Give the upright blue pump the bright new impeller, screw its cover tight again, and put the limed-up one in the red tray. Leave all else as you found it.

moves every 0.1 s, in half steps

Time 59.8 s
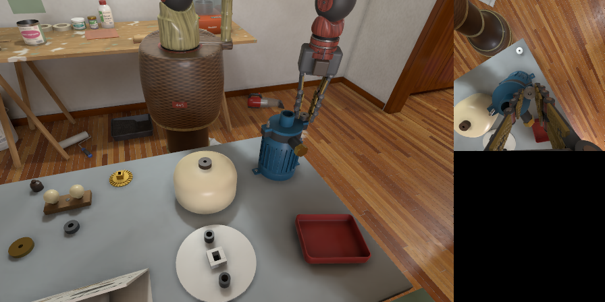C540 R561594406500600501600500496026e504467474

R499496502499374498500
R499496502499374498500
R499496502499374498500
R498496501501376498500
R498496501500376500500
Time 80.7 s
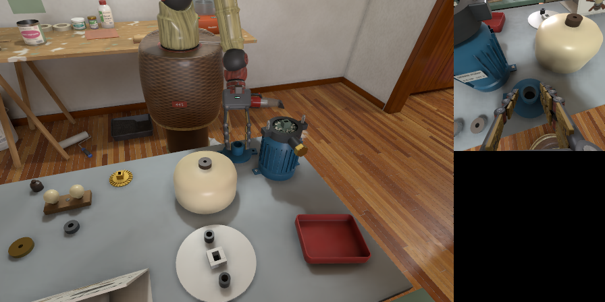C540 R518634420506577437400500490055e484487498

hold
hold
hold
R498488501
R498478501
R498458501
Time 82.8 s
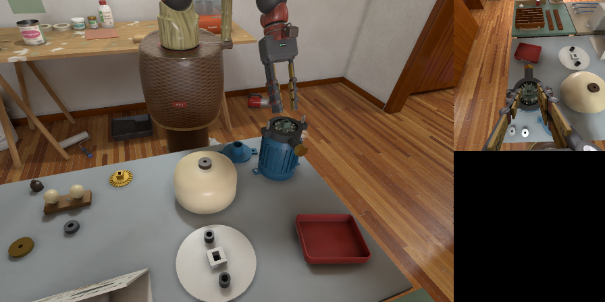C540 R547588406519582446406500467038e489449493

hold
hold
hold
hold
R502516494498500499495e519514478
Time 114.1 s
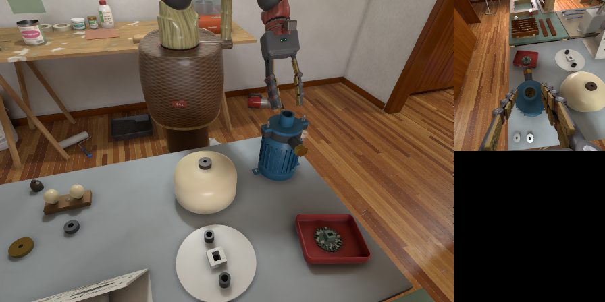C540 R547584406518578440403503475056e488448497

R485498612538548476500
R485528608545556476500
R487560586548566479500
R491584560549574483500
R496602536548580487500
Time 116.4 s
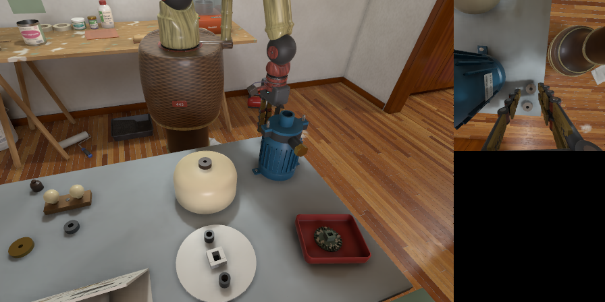C540 R544630434500600499458501591042e513466469

R498498501500500500497
R497508503
R496526507
R496534507
R498530506
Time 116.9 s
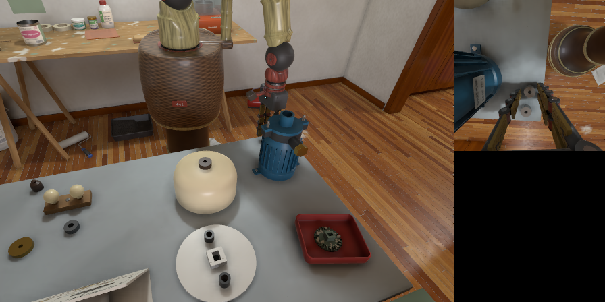C540 R544636435500600499458501591039e515470467

R499518504
hold
hold
R498494501500500500482
hold
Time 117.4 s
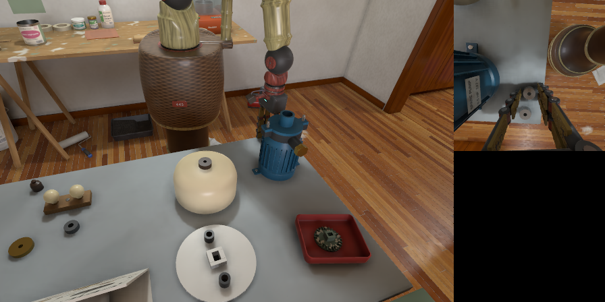C540 R544638435500600499458501591039e516472466

hold
hold
hold
hold
hold
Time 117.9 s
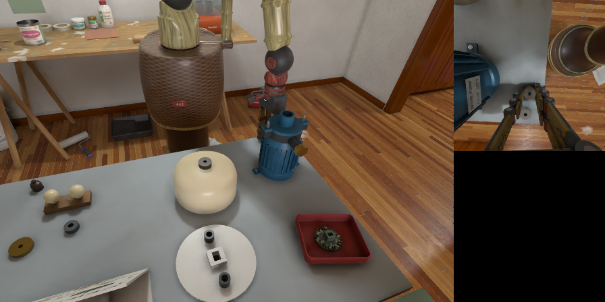C540 R544638435500600499458501591026e516472466

hold
hold
R498496501500500500495
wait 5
R499488502
R499472502
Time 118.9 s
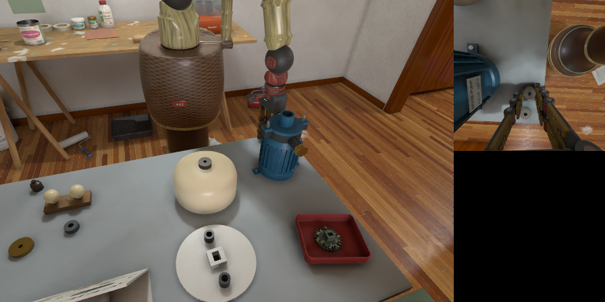C540 R544637435500600499459501591026e516472466

R500438500500496500500
R500408500500488500500
R504382495500478500500
R505372491500468500500
R508368486500460500500
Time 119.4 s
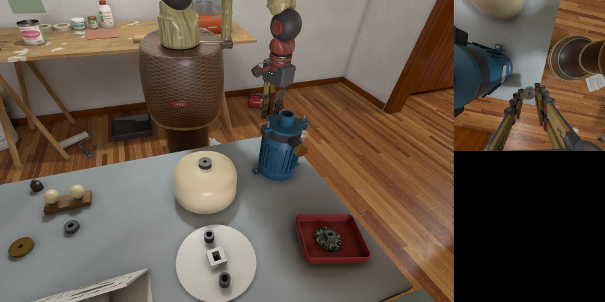C540 R544615434500600499446501584026e506456477

R513370479502456501500
R520374468502454501500
R528384456502454501500
R543410431500458500500
R553438412500464500500
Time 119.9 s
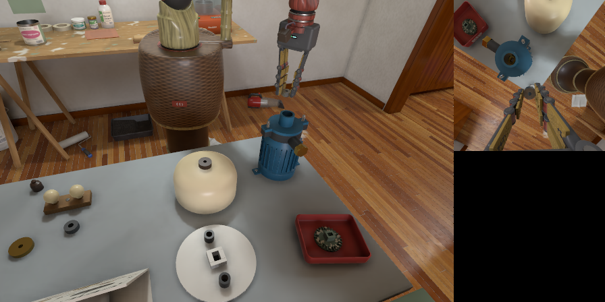C540 R552584422500600499416500555026e497447484

R553460412500472500500
R546470424498480499500
R529480450
R516484474
R505490491
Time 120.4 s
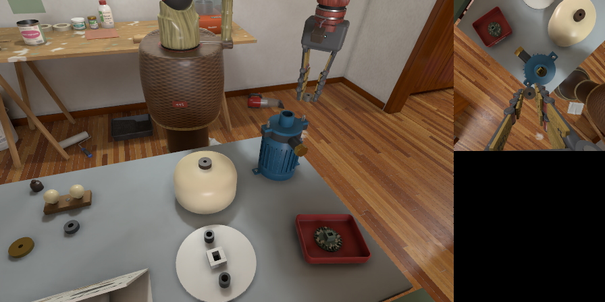C540 R561579407500600499410500544026e502453476

hold
R498496499500498500500
R500498500
hold
hold
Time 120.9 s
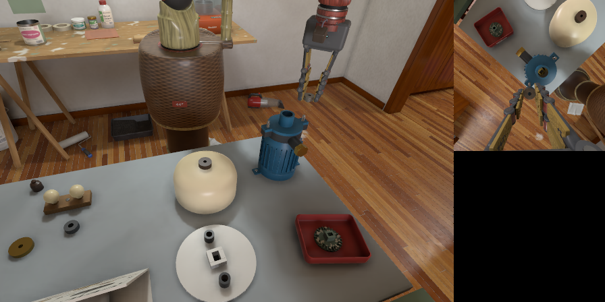C540 R562579406500600499410500544026e503453476

hold
hold
hold
R497496503
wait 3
R497498503
R498504501
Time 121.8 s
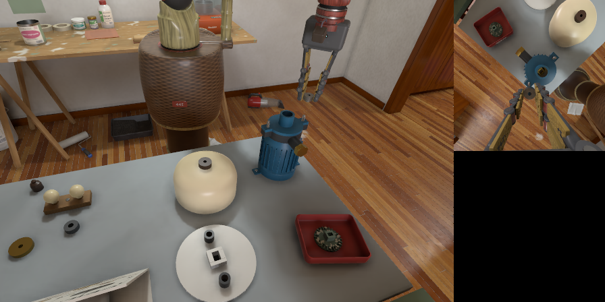C540 R561579407500600499410500544026e503453476

R498508501
R498508499
R498508499
R498508501
R498508501
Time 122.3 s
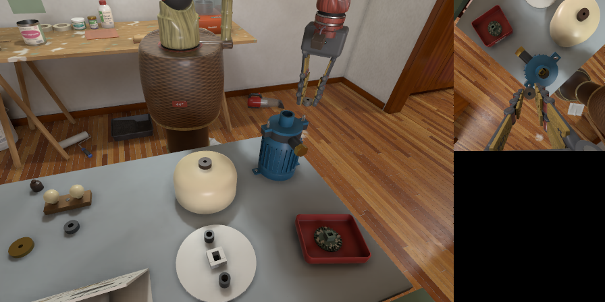C540 R561582406500600499410500544026e504455474

R498506501
R498506501
R497506503
R497508503
R499508502
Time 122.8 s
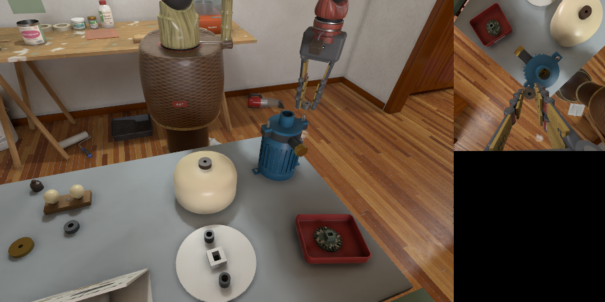C540 R561585406500600499410500544026e504456474

R499508502
R498508501
R497508503
R497508503
R497508503
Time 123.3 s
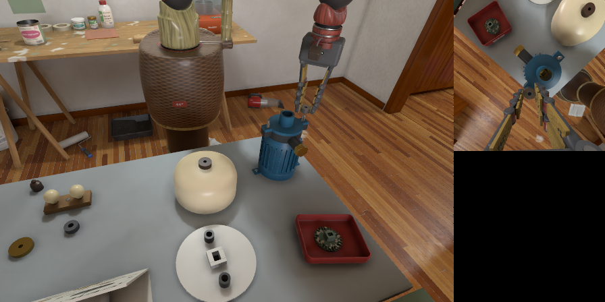C540 R561588406500600499410500544026e505457473

R498508501
R498508501
R498508501
R498508501
R497508503
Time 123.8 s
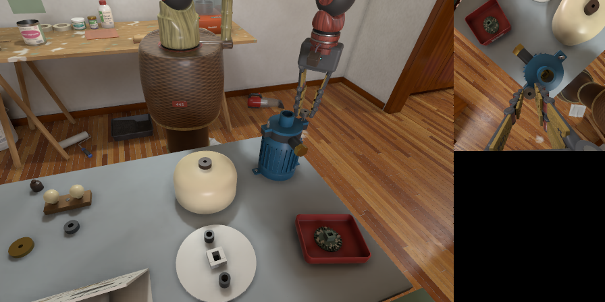C540 R561591406500600499410500544026e506458471

R497508503
R497508503
R498508501
R498506501
R497496503
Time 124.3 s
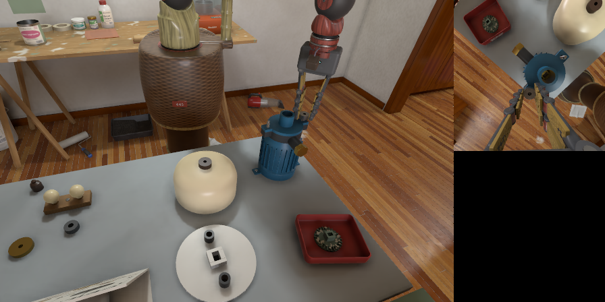C540 R562593406500600499410501544025e507459471

hold
R497496503500500500500
hold
hold
hold
R495496503500550500506
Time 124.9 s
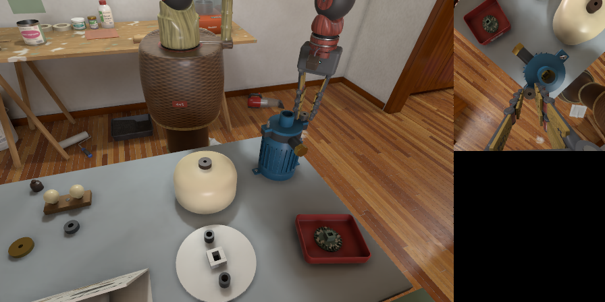C540 R562593406500600499411501546025e507459471

R497496503500598500500
R497496503502624501500
R497496503501626498500
R497496503501626498500
R498496501500626500500
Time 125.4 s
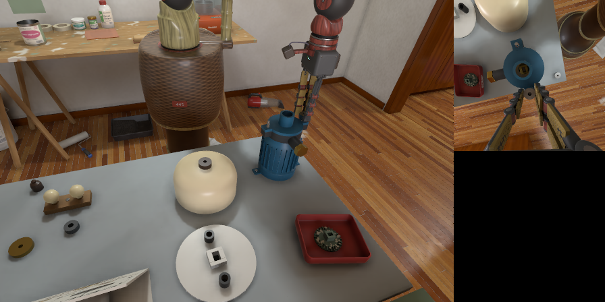C540 R561593406500600499488501599026e507459471

R498496501502626501500
R498496501502626501500
R498496501501624498500
R499496502501624498500
R499496502500626500500
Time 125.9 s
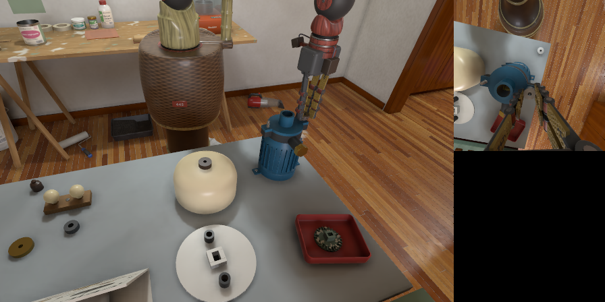C540 R561593406500600500589500545026e507460471

R499496502500626500500
R498496499500626500500
R498496499500626500500
R498496499500626500500
R498496499498626499500
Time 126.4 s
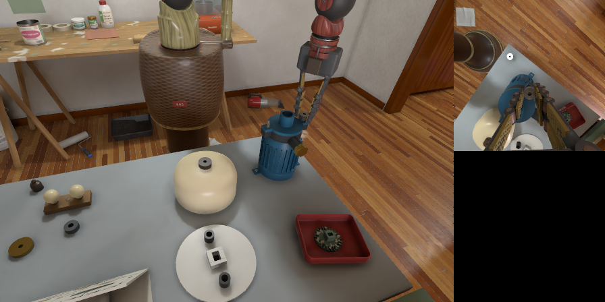C540 R561593407500600500580500440026e507460470

R498496499498626499500
R498496499500626500500
R496496499500626500500
R496496501499620502510
R496496501499596502508
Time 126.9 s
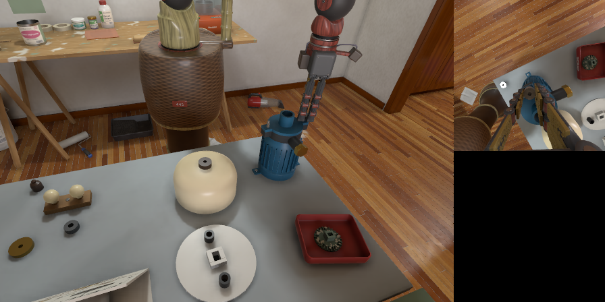C540 R562593406500600500484500401026e507460471

R496496501499560502500
R496496501498506499500
R497496503498458499500
R499496504500416500500
R499496504500392500500
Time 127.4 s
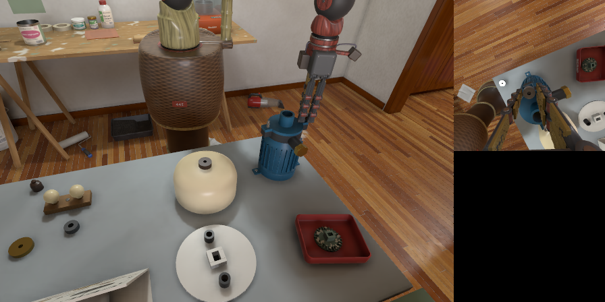C540 R561593406500600500508499400034e507460471

R498498501500384500500
R498496501500382500500
R498496501500380500500
R498496501500380500500
R497496503500382500500
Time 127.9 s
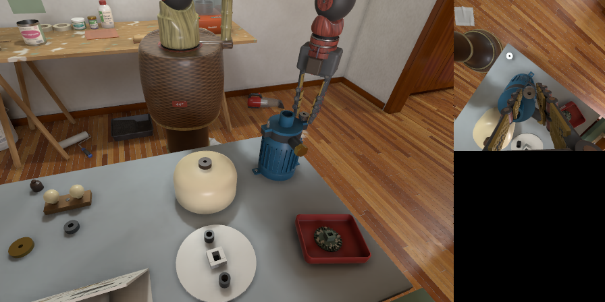C540 R561594406500600499586500448034e507460471

R497496503500382500500
R499496504500382500500
R498496501500380500500
R498496501500380500500
R498498501501382498500
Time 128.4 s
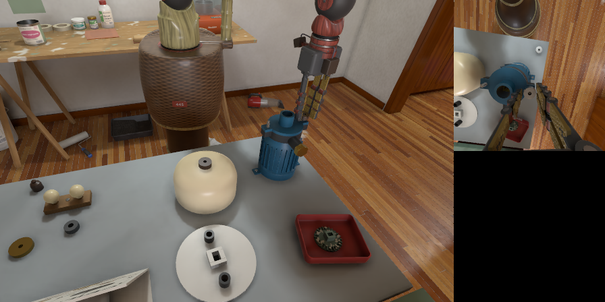C540 R561593406500600499581501558034e507460471

R497498503501382498500
R498496501500382500500
R498494501498380499500
R499496502498380499500
R497496503498382499500
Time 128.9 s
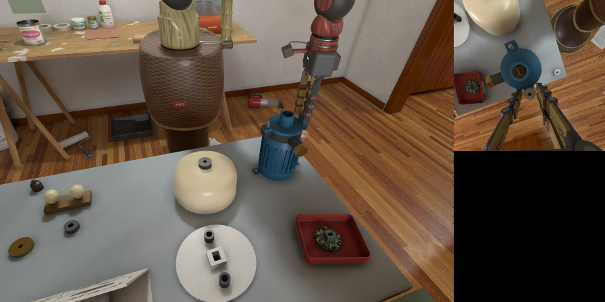C540 R561594406500600499500501600034e506460471

R498496501500382500500
R498496501500382500500
R499496502500386500489
R499496504500410500500
R497496503500444500500
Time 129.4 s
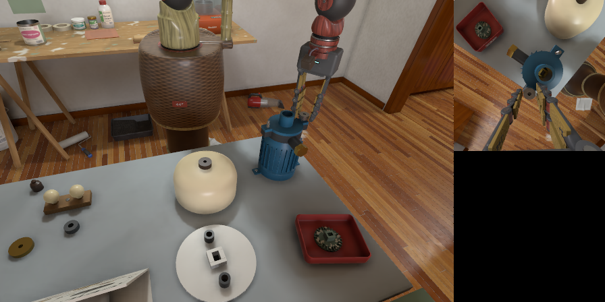C540 R561594406500600500414500552032e506461471

R498496501498494499500
R498496501498540499500
R498496501500582500500
R498496501500604500500
R498496501500614500496
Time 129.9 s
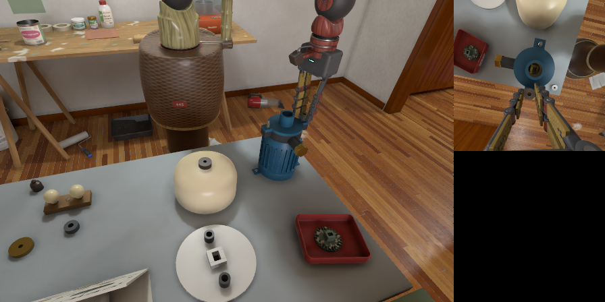C540 R561594406500600499454501589026e506461471

R498496501500616500500
R498496501500616500500
R498496501500616500500
R498496501500616500500
R498496501500616500500
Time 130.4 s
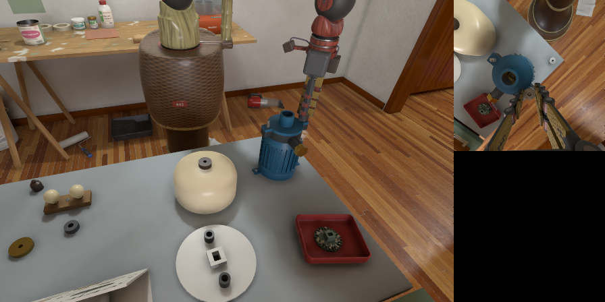C540 R561594406500600500543500590026e506461471

R498496501498616499500
R498496501498616499500
R498496499500616500500
R498496499500616500500
R498496499498616499500
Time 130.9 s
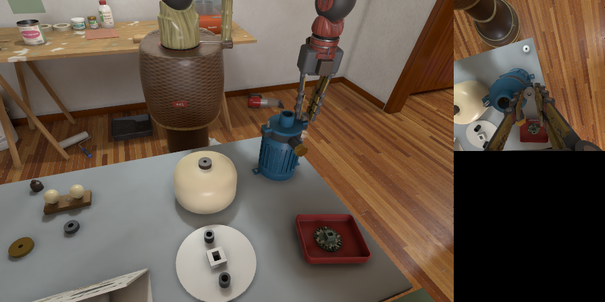C540 R562594407500600500600500499026e506461471

R498496501498616499500
R496496501498616499500
R496496501500616500500
R496496501500616500500
R496496501500616500500
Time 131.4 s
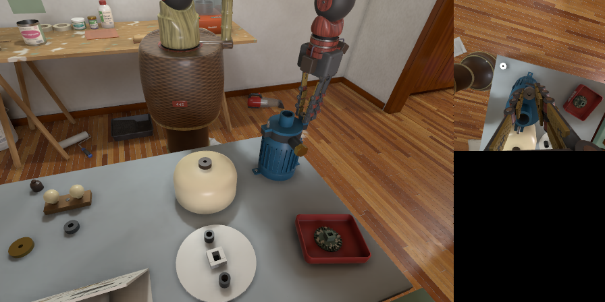C540 R562594406500600500550500414026e506461471

R496496501500616500500
R496496501500614500510
R496496501499602502508
R496496501499582502500
R496496501500548500500
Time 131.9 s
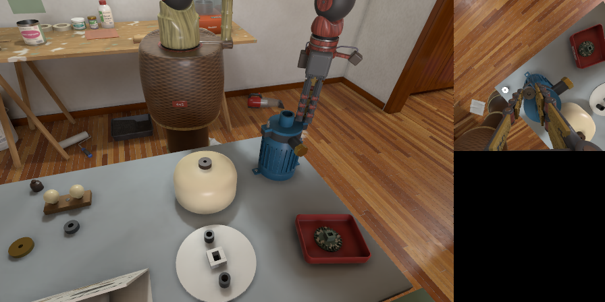C540 R561594406500600499467499406032e506461471

hold
R499496504
hold
hold
R498496501500500500500
hold
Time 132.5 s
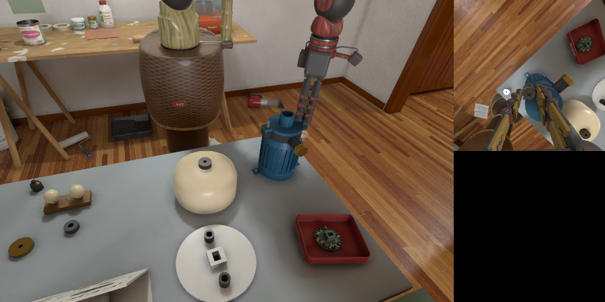C540 R561594406500600499464500407034e506461471

hold
hold
R497496503500452500500
R497496503500402500500
R499496502498378499500
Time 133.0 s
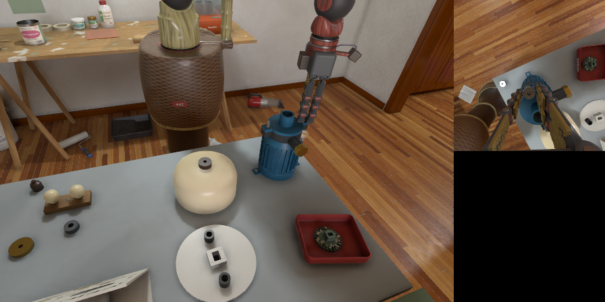C540 R561594406500600500506500400034e506461471

R499496502498376499500
R497496503500374500500
R497496503500374500500
R498496501500374500500
R498496501500374500500
